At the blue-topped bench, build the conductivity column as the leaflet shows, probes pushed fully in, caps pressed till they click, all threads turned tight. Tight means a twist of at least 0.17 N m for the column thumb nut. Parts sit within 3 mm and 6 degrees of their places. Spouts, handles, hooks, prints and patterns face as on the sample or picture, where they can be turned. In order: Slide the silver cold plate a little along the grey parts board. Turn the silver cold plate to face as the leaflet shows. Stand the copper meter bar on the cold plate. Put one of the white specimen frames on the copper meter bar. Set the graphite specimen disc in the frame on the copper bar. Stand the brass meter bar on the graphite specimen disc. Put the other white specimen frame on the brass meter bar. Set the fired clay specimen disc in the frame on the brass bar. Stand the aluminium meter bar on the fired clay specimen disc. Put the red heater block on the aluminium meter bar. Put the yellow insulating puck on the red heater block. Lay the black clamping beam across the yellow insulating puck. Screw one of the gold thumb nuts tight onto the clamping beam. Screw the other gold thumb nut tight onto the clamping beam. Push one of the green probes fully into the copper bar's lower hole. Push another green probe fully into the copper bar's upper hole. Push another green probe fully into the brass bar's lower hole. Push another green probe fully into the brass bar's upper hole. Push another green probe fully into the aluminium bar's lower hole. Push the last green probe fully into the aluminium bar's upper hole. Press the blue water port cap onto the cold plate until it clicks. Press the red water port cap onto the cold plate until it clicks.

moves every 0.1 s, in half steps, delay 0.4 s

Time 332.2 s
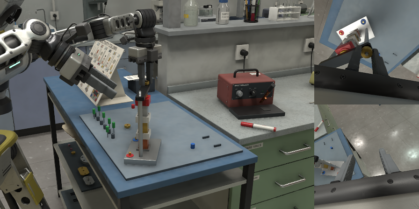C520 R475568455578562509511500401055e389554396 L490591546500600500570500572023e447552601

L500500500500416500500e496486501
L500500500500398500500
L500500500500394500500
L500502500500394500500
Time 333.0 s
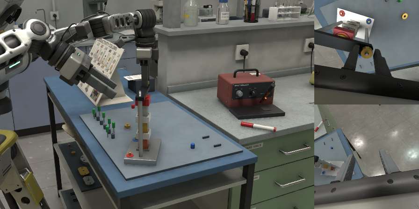C520 R475568455578562509511500401055e389554396 L490591546500600500497500600032e447550602

L500498500500394500500e496486500
L500500500498394501500
L500500500500394500500
L500500500500392500500
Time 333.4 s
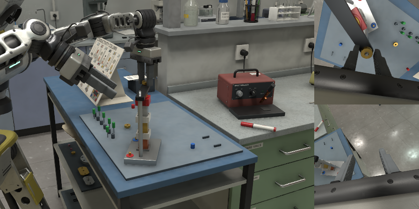C520 R475568455578562509511500401055e389554396 L490591546500600500427500568032e446549601

L500500500500392500500
L500500500500394500500
L500500500500394500500
L500500500499394498500e494482500
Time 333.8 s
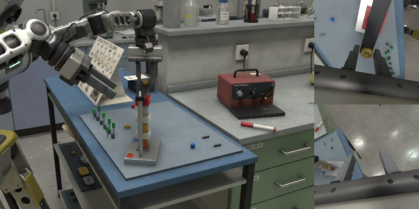C520 R475568455578562509511500401055e389554396 L490591546500600500400500497032e446547601

L500500500499394498500
L500500500500392500500
L500500500500392500500
L500500500500394500500
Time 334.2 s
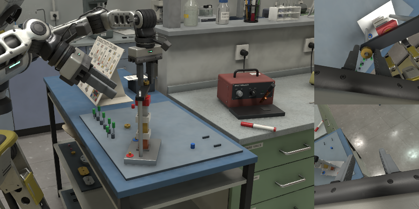C520 R475568455578562509511500401055e389554396 L490591546500600500432500426032e445545601

L500500500500402500500
L500500500500438500500
L500500500500476500500
hold
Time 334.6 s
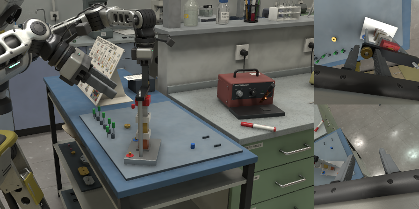C520 R475568455578562509511500401055e389554396 L490591546500600500505500400032e444542601

hold
L500500500500500500486
hold
hold
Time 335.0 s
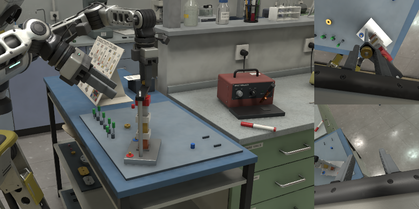C520 R475568455578562509511500401055e389554396 L490591546500600500542500409032e444541601

hold
hold
L500502500500502500493
L500502500500502500504
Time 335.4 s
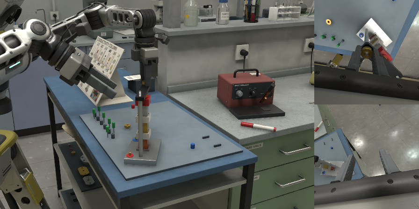C520 R475568455578562509511500401055e389554396 L490591546500600500542500409023e444541601

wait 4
L500502500500542500500
L500502500500586500500
L500500500500604500500e503508503
L500500500500602500500
L500500500500474500500
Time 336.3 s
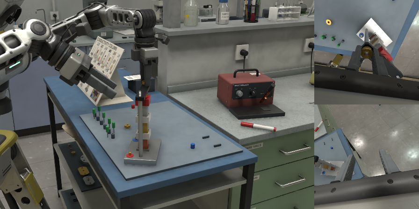C520 R475568455578562509511500401055e389554396 L490591546500600500538500408023e444541601

hold
hold
hold
hold
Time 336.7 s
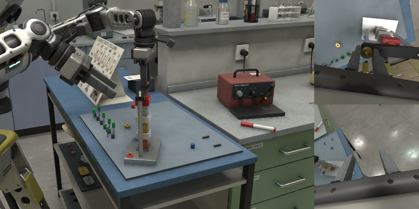C520 R475568455578562509511500401055e389554396 L490591546500600500475500403024e444543601

L500500500500524500500
L500500500500542500500
L500500500500534500500
hold
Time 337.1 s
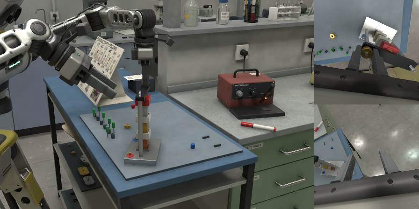C520 R475568455578562509511500401055e389554396 L490591546500600500505500400023e444542601

L500500500500504500500
hold
L500500500500508500500
L500500500500542500500
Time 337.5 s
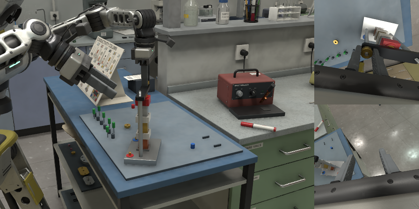C520 R475568455578562509511500401055e389554396 L490591546500600500485500401024e444543601

L500500500500580500500
L500500500500598500500
L500500500500600500500
L500500500500602500500
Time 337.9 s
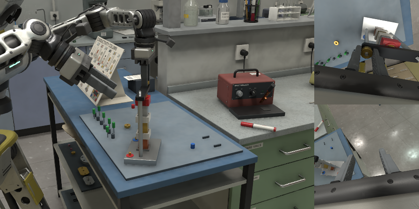C520 R475568455578562509511500401055e389554396 L490591546500600500479500402024e444543601

L500500500500600500500
L500500500500576500500
L500500500500548500500
L500500500500536500500
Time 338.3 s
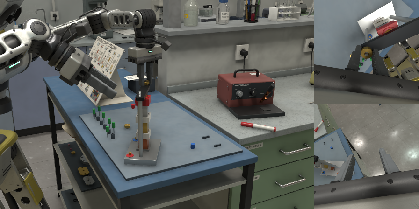C520 R475568455578562509511500401055e389554396 L490591546500600500421500439024e445545602

L500500500500536500504
L500500500500536500500
L500500500500540500500
L500500500500562500500
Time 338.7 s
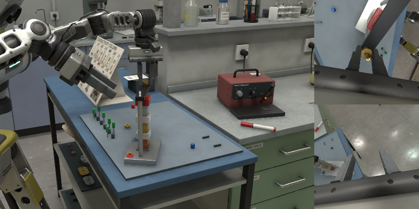C520 R475568455578562509511500401055e389554396 L490591546500600500401500483023e446547602

L500500500500588500500
L500500500500600500500e500502500
L500500500500602500500
L500500500500600500500
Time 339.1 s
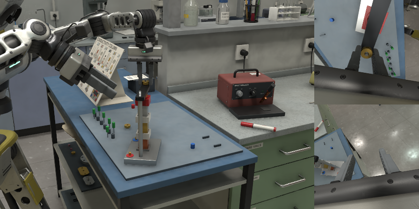C520 R475568455578562509511500401055e389554396 L490591546500600500401500512024e446548602

L500500500500598500500
L500500500502576499500
L500500500502550499500
L500500500500536500500
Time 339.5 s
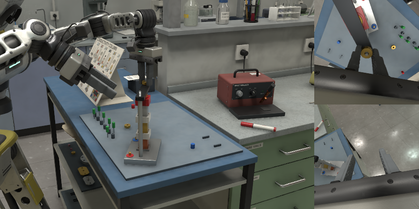C520 R475568455578562509511500401055e389554396 L490591546500600500433500574024e446549602

L500500500500534500500
L500500500500534500500
L498500501500536500500
L498500501500536500500
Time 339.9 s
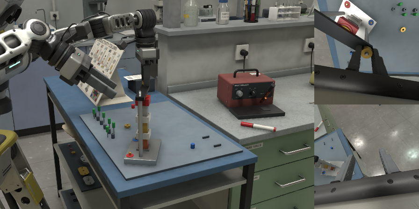C520 R475568455578562509511500401055e389554396 L490591546500600500477500597023e447550601

L500500500500536500500
L500500500500536500500
L500500500500536500500
L500502500500534500500
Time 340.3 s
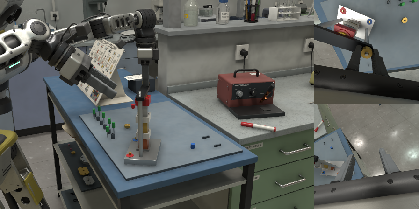C520 R475568455578562509511500401055e389554396 L490591546500600500501500600024e447551602

L500502500500538500500
L500500500500562500500
L500500500500580500500
L500500500500556500500
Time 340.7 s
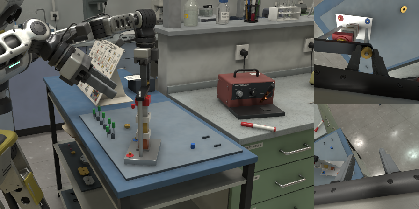C520 R475568455578562509511500401055e389554396 L490591546500600500527500596024e447552602

hold
L500500500500506500500
hold
hold
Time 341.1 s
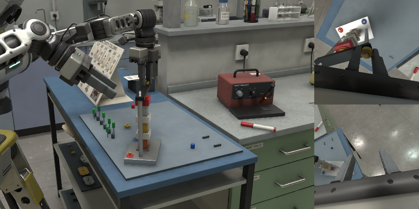C520 R475568455578562509511500401055e389554396 L490591546500600500565500576023e447553602

L500500500500502500510
L500500500500502500509
hold
hold
L500500500500494500500
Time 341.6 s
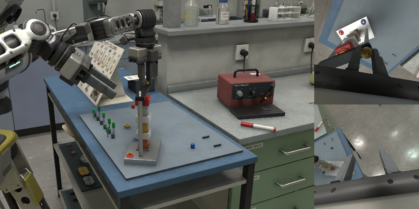C520 R475568455578562509511500401055e389554396 L490591546500600500568500573023e447553601

L500500500500456500500e499492498
L500500500500416500500
L500500500500398500500
L500500500500396500500
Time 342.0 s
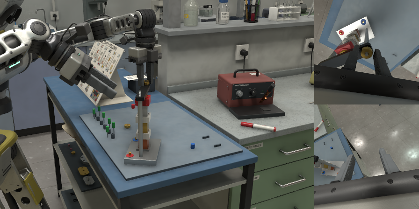C520 R475568455578562509511500401055e389554396 L490591546500600500569500572032e447553601

L500500500500394500500
L500500500500394500500e496488501
L500500500500394500500
L500500500498394501500
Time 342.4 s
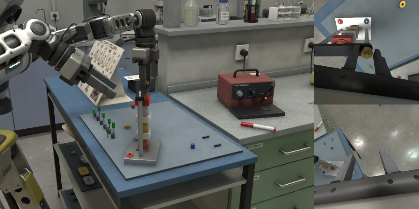C520 R475568455578562509511500401055e389554396 L490591546500600500525500597032e447552601

L502500499498394501500
L500500500500394500500
L500500500500394500500
L500500500500394500500e494486502
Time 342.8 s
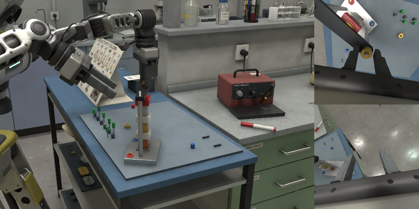C520 R475568455578562509511500401055e389554396 L490591546500600500450500586032e446550601

L500500500500394500500
L500500500500394500500
L500500500500394500500
L500500500500394500500
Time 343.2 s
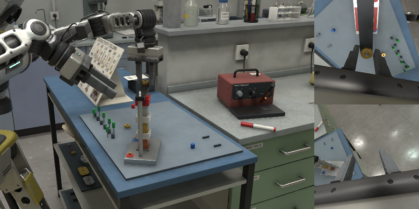C520 R475568455578562509511500401055e389554396 L490591546500600500403500526032e446548602

L500500500500394500500
L500500500500394500500
L500500500500394500500e495484498
L500500500500394500500
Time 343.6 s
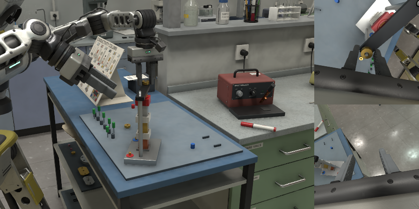C520 R475568455578562509511500401055e389554396 L490591546500600500414500450032e445546602

L500500500500394500500
L500500500500400500500
L500500500500436500500
hold
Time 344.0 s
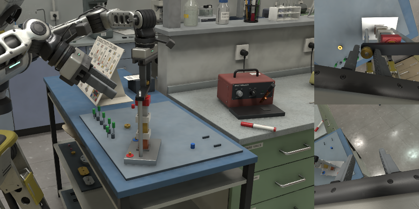C520 R475568455578562509511500401055e389554396 L490592546500600500475500403032e445544601

L500502500
hold
L500500500500500500486
hold
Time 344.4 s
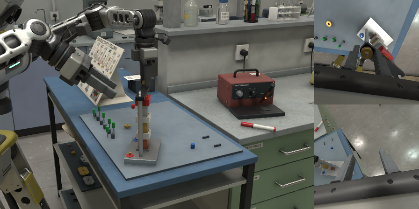C520 R475568455578562509511500401055e389554396 L490591546500600500540500408032e444542601

hold
hold
L500500500500500500493
L500500500500500500504
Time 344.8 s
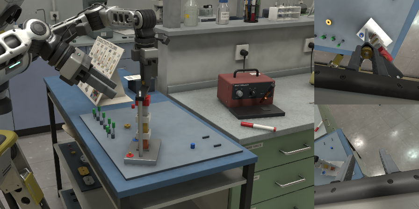C520 R475568455578562509511500401055e389554396 L490592546500600500541500409023e444542601

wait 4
L500500500500544500500
L500500500500586500500
L500500500500604500500
L500500500500606500500
L500500500500608500500
L500502500500604500500e501504502
L500502500500578500500
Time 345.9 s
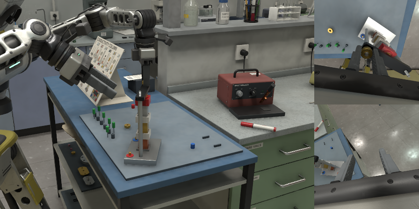C520 R475568455578562509511500401055e389554396 L490592546500600500512500401024e444543601

L498500501500552500500
L500500500500484500500
hold
hold
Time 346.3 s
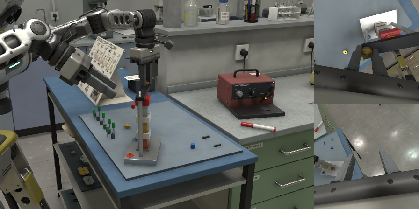C520 R475568455578562509511500401055e389554396 L490592546500600500439500421023e445545601

hold
hold
L500500500500524500500
L500500500500542500500
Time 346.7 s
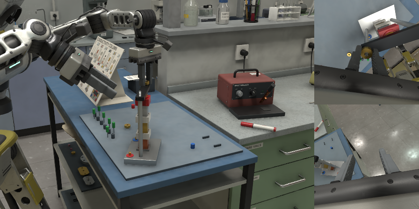C520 R475568455578562509511500401055e389554396 L490592546500600500435500424023e445545601

L500500500500534500500
hold
hold
L500500500500544500500
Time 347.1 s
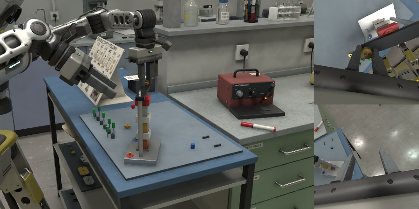C520 R475568455578562509511500401055e389554396 L490592546500600500428500431024e445545601

L500500500500584500500
L500500500500600500500
L500500500500602500500
L501500502500602500500
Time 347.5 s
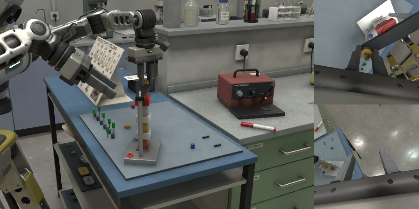C520 R475568455578562509511500401055e389554396 L490592546500600500419500441024e445546601

L500500500500600500500
L500500500500488500500
hold
L500500500500472500500
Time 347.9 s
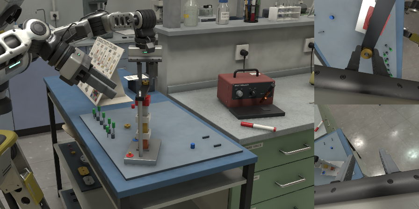C520 R475568455578562509511500401055e389554396 L490591546500600500400500510024e446548602

hold
hold
L500500500500522500500
L500500500500542500500
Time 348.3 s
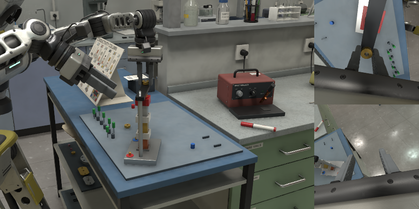C520 R475568455578562509511500401055e389554396 L490591546500600500401500514024e446549602

L500500500500534500500
hold
hold
L500500500500544500500
L500500500500590500500
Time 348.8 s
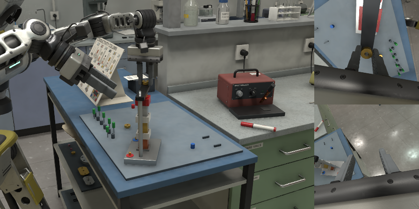C520 R475568455578562509511500401055e389554396 L490591546500600500404500528024e446549602

L500500500500608500500
L500500500500608500500
L500500500500610500500e501500497
L500500500500610500500
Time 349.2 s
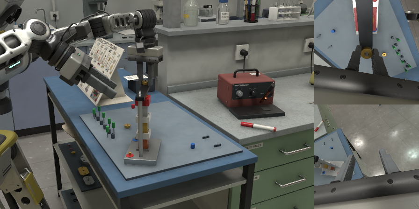C520 R475568455578562509511500401055e389554396 L490591546500600500411500545023e446550602

L500500500500610500500
L500500500500610500500
L500500500500610500500
L500500500502602499500
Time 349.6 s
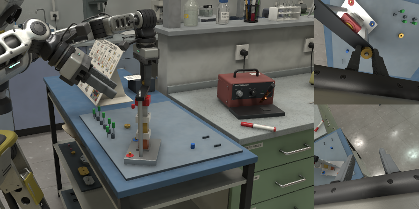C520 R475568455578562509511500401055e389554396 L490591546499600500469500595024e447551601

L500500500500564500500
L500500500500526500500
hold
hold
